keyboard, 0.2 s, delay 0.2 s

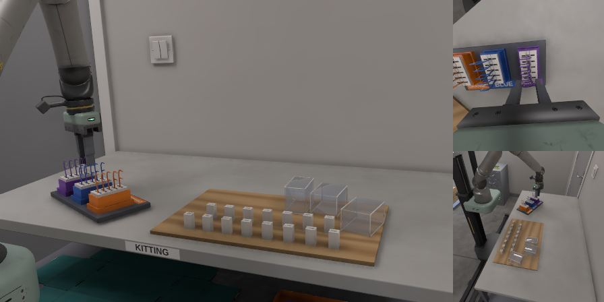R -360 271 1107, 2 100 -1, -66 2 75, 29. Base. Camera 359, -1 23 97, 100 5 0

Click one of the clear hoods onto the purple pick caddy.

> r21
